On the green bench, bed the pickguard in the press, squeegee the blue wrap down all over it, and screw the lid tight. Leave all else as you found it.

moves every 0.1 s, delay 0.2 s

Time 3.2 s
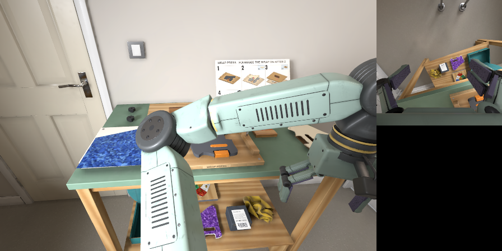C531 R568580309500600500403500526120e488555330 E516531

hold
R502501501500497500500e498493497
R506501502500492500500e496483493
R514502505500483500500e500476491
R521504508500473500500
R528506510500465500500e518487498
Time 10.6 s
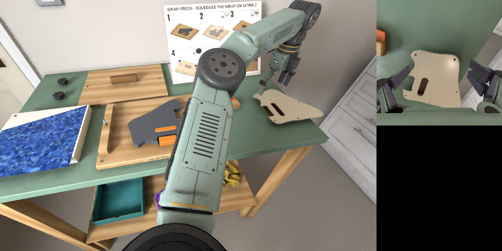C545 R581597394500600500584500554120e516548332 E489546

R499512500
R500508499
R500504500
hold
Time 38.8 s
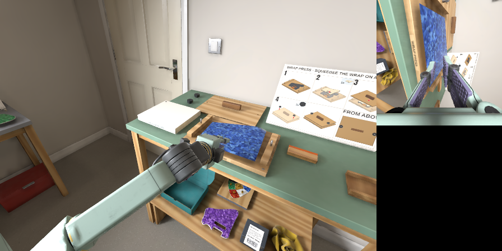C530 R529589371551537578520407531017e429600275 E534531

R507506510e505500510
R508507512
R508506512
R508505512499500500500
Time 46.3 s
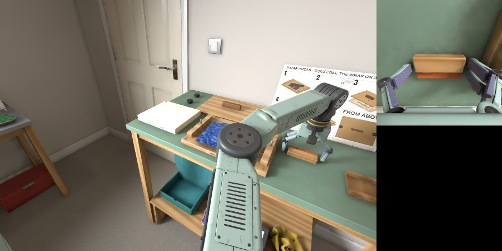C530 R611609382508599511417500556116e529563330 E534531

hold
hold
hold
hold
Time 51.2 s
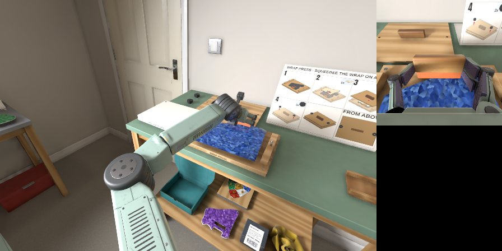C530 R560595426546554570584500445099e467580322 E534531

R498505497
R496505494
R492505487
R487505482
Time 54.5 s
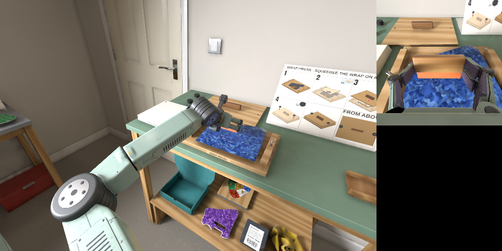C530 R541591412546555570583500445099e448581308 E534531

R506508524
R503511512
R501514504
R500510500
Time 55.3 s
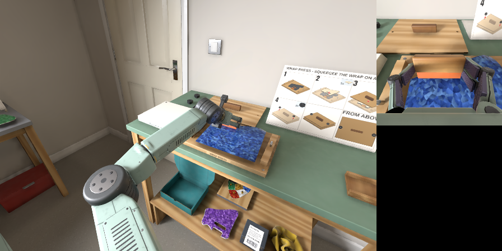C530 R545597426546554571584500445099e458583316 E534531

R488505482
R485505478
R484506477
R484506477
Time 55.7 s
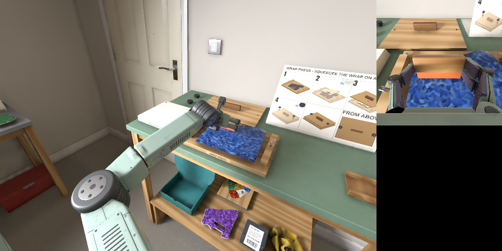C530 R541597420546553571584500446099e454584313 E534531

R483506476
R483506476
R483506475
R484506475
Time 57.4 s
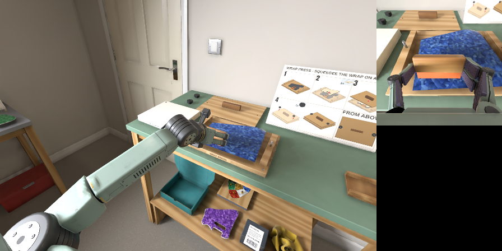C530 R525597394546554570584500445099e434587290 E534531

R537493521
R546496525
R549498527
R552499528
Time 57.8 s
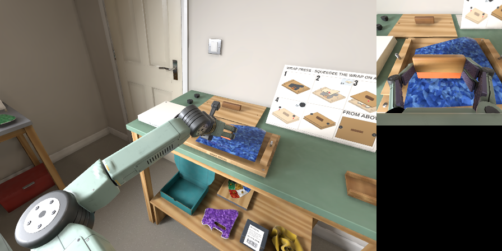C530 R537592401546555570584500445099e444581304 E534531

R550499528
R548500527
R544501524
R534505518
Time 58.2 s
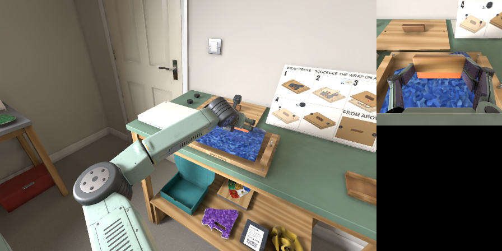C530 R559592414546555570584500445099e463578319 E534531

R522509512
R511512507
R504513503
R500510500
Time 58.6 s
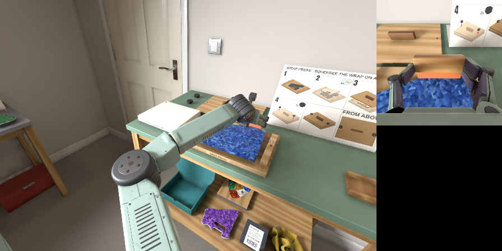C530 R571594420546555570584500445099e472579325 E534531

R500506499
R498506497
R496506494
R492506488
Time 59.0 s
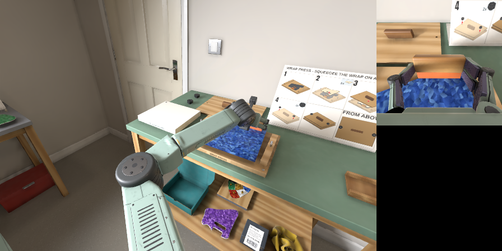C530 R572597421546554571584500445099e472581325 E534531

R489506483e483500491
R485506479e480499489
R484506477e478500487
R484506476
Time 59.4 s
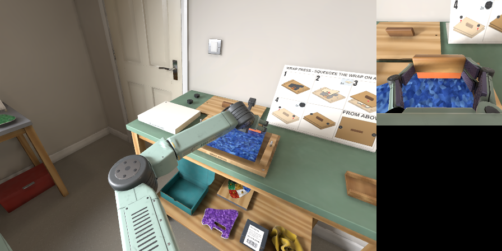C530 R569597417546553571584500445099e468581323 E534531

R484506476
R483506477
R483506476
R484506476
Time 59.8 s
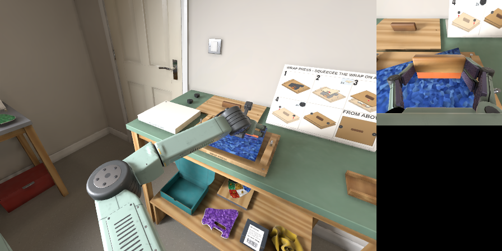C530 R563596407546553571584500445099e459581317 E534531

R484506477
R484506477
R483506476
R483506476e481499481
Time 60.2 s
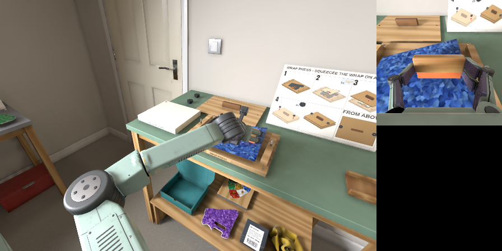C530 R555596396546553571584500445099e449583309 E534531

R484506476
R485506477
R486506480
R490506486
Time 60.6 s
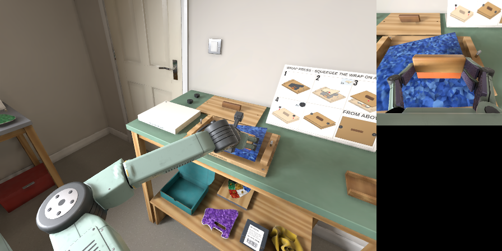C530 R550596387546553571584500445099e443583303 E534531

R493506491
hold
hold
R499506499
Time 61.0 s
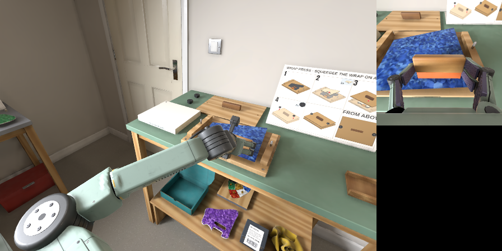C530 R545596381546553571584500445099e439584297 E534531

hold
R499505499
R499501500
R500496500
R501487499500501502500
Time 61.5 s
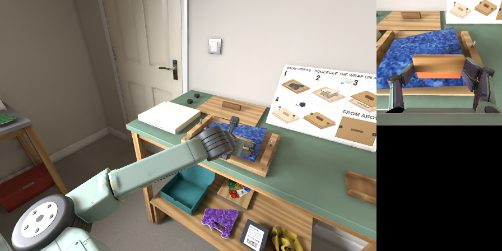C530 R545596380546554571584500445099e438583297 E534531

R504478498501503505500
R511477496503508511500
R518481493505512518500
R524486491507517524500
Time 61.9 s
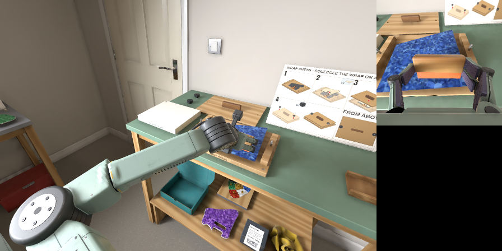C530 R546590380545556569582505443099e439579298 E534531

R528490489507522528500
R530491488507525529500
R531491488507525528500
R531491488507526527500e533474517
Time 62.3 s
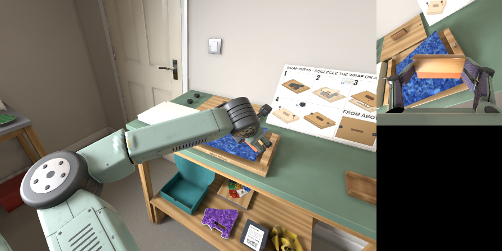C530 R557585376541566563554537425099e447562304 E534531

R531491488506528527500e535488522
R530491489505529526500e536497524
R531492489505530526500e539500525
R531494490505531525500e540495520
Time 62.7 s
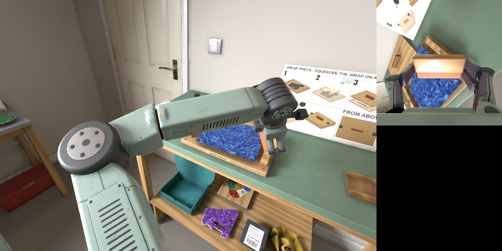C530 R570580371536576554503557418099e461551311 E534531

R530496493504532523500e541500520
R528501498503532522500e541507520
R526509504503533521500e540508517
R526514510502534520500
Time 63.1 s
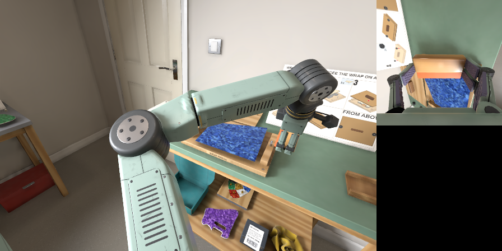C530 R583578367529585543447552433099e478550321 E534531

R525516513501534519500
R525518515501535518500
R524518515500536516500
R524518515499536515500
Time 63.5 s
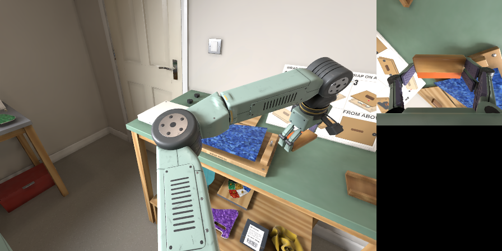C530 R594584372521593531409530472099e496553327 E534531

R524518515499536514500
R523518514498535513500
R522518513497534511500
R517518510498527508500
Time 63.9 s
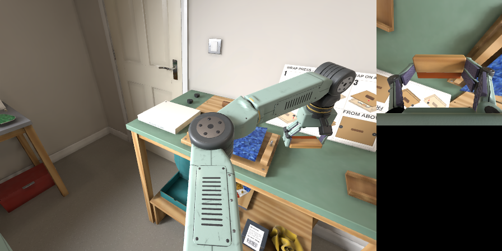C530 R604592378514597519403509523099e514556330 E534531

R511516507499517505500
R505511504500509502500
R502508502
hold
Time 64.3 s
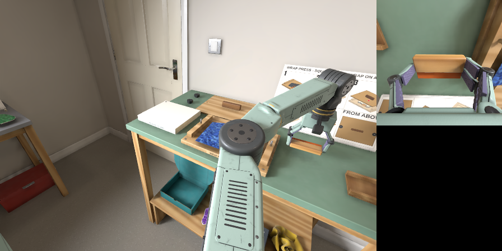C530 R611600382508599511416501555099e531560329 E534531

R500501500500500500500
hold
hold
R500502500
R500506500500501501500
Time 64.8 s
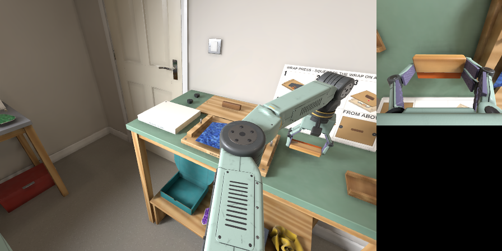C530 R611601382508599511417501555099e531561329 E534531

R500511501
R500514500
R500514500
R500513500
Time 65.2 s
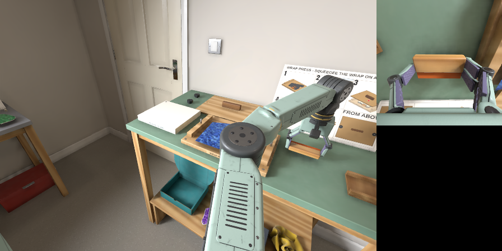C530 R611604382508599511417500556099e531562329 E534531

R500509500
R500506500500500500517
hold
hold
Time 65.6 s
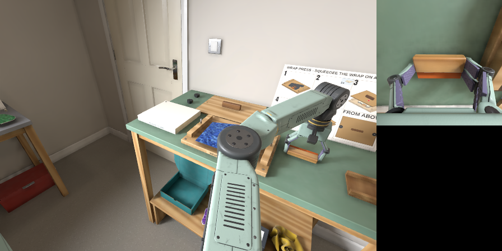C530 R611609382508599511417500556099e530564330 E534531

hold
hold
hold
hold
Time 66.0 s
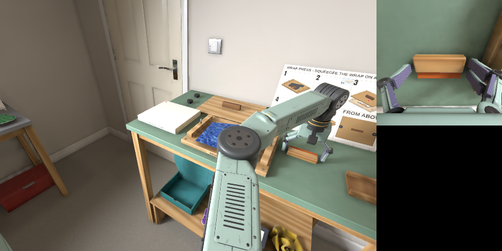C530 R611609382508599511417500556116e530565330 E534531

hold
R500495500
R499488499500500500497
R499479497500496500500
R499473495499491500487
R498473489497482499500
R496479484496473499479
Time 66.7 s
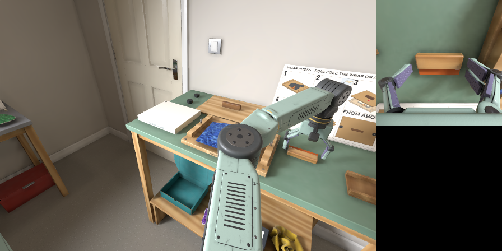C530 R611605382507599511416500554113e530562330 E534531

R494484479495464499500
R494487477495460498480
R494488475495458499500e491488498
R494489475494458499476e491486497
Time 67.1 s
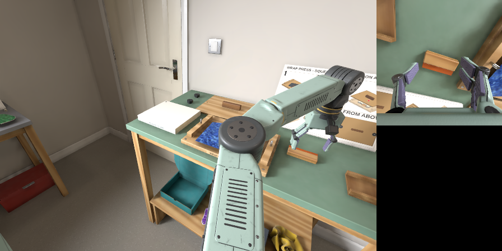C530 R609595375505599509402503520089e529557328 E534531

R494489475495457500500e492488497
R493489476495458501481e493490497
R494490477496462501500
R495491480496465501491
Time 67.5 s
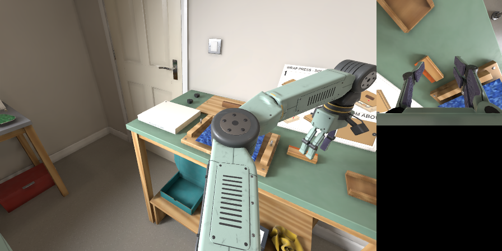C530 R607590365503600505409504458062e525552328 E534531

R496493485497475501500
R497496491498483501500
R499499496
R500500499500498500500
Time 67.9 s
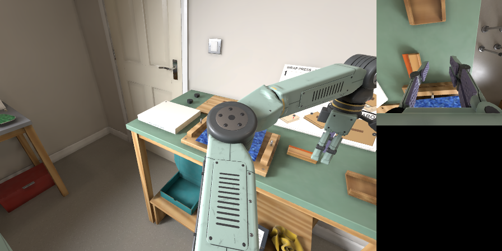C530 R605586356500600500442500419048e522547326 E534531

hold
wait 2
B501501500
B504505500
B507510500
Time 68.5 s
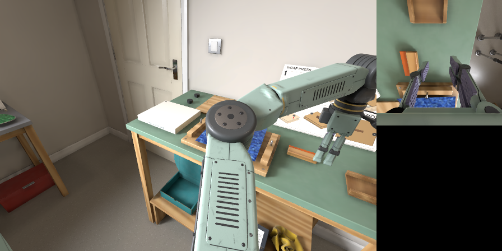C530 R604586355500600500445500416048e522547326 E534531

B511514500
B514518500
B517522500
B520525500
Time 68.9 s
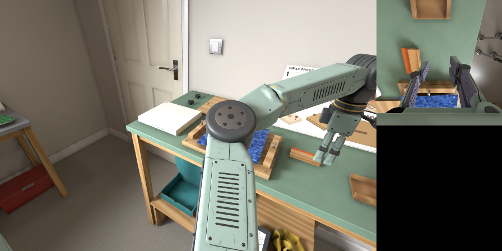C530 R605586355500600500445500416048e522547326 E534531

B523528500
B525532501
B526534501
B529538500
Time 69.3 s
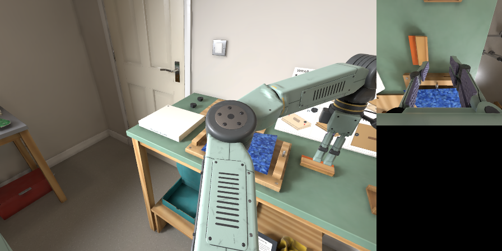C530 R604586355500600500445500416048e521547328 E534531

B531539500
B533541500
B533542500
B534544500
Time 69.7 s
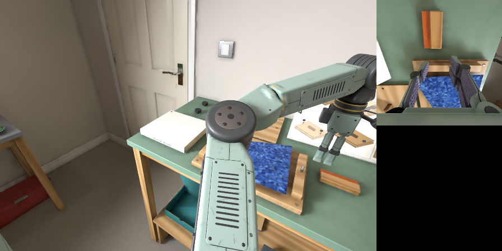C531 R604586355500600500445500416048e521547329 E534531

B535545501
B536546501
B535545500
B536545500
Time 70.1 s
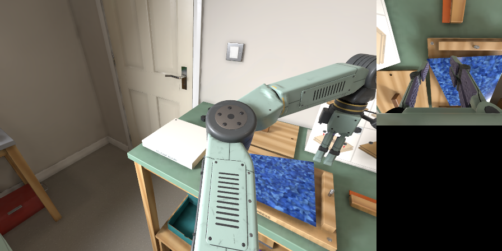C531 R605586355500600500445500416048e521547329 E534531

B535544500
B534543500
B533542500
B531540501
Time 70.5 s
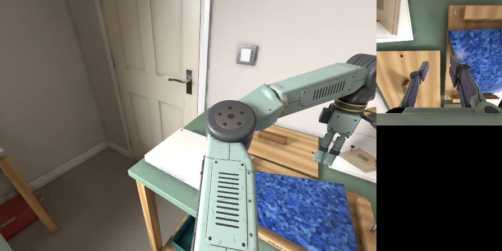C531 R604586355500600500445500416048e521547329 E534531

B529538501
B528535500
B526532500
B523529500
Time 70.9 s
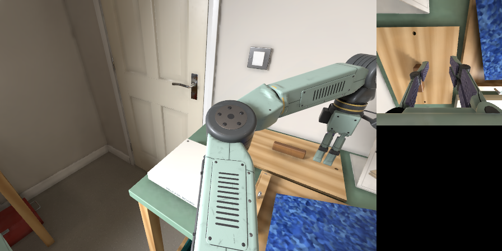C530 R604586355500600500445500416048e522547326 E534531

B520527500
B518523500
B515519500
B512516500
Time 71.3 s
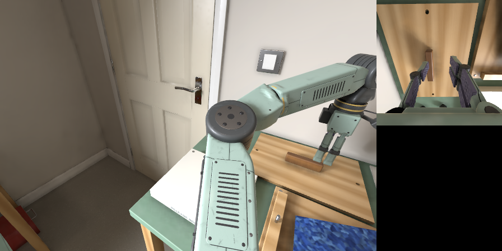C531 R605586355500600500445500416048e522547326 E534531

B509512500
B506507500
hold
hold
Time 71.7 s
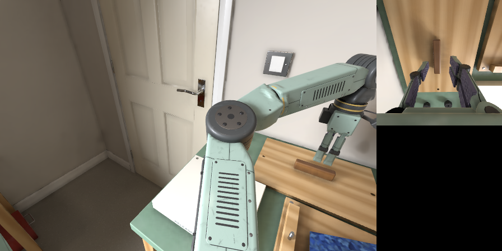C531 R605586355500600500445500416048e522547326 E534531

hold
hold
hold
E495502
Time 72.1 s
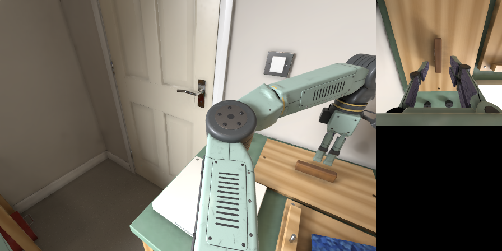C530 R605586355500600500445500416048e522547326 E534531

E476508
E447517
E413528
E383538
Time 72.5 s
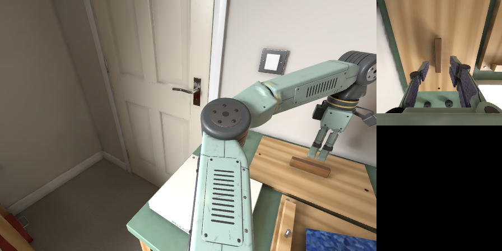C532 R594585363500600500452500412048e514547328 E529533

E359546
E346550
E345550
E354547
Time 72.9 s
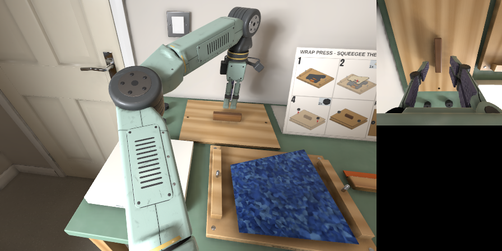C541 R525582392500600500496500400048e469544324 E503541

E373541
E401532
E436521
hold
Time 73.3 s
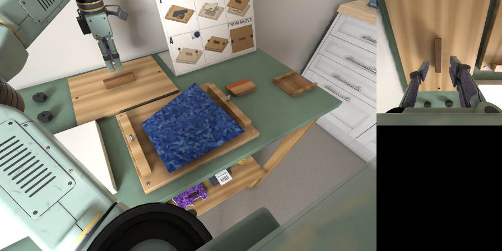C552 R429579379500600500554500416048e422540291 E468553

hold
hold
hold
hold
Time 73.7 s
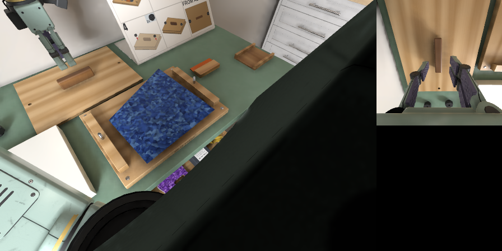C555 R406578365500600500567500426048e413539278 E459556

hold
R500505501
R500511501
R499519502500499500500
R499524502
R500526502
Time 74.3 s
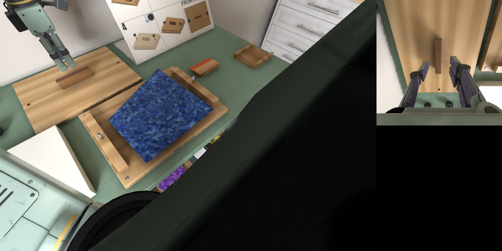C555 R406580366500600500567500426048e413540278 E459556

R500524501
R500520500
R500516500
R500512500
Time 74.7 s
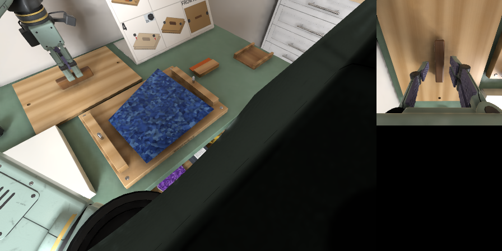C555 R406591366500600500567500426048e410546277 E459556

R500507500
R500503500
R500501500
R500500500500500500463
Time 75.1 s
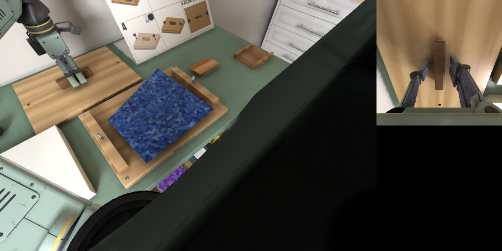C555 R406596366500600500567500426048e409547277 E459556

hold
hold
hold
hold
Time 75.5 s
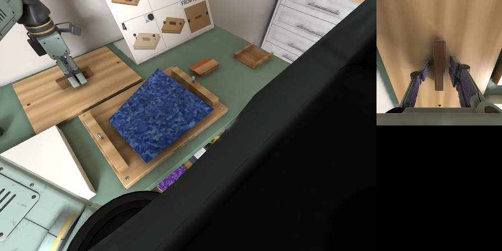C555 R406596367500600500567500426044e409547277 E459556

hold
hold
hold
hold
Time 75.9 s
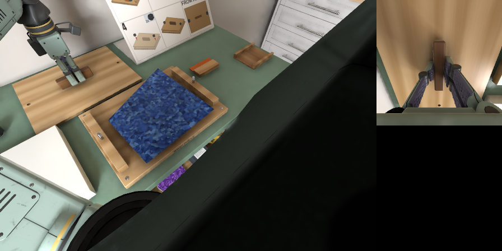C555 R406596367500600500568500426022e409547277 E459556

hold
hold
hold
R500495500
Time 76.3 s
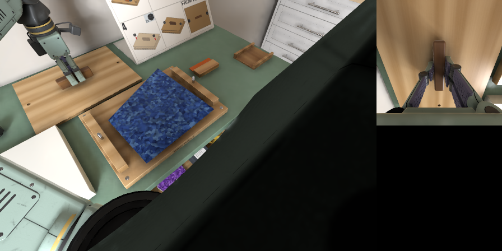C555 R406596367500600500568500426022e409547277 E459556

R500488500
R501476498
R504467495
R511462488
R518462480
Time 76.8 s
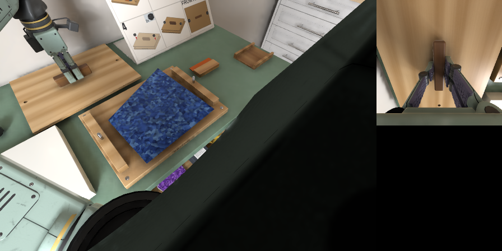C555 R406590366500600500567500426022e411544277 E459556

R526467471
R531471464
R535472460
R537473460
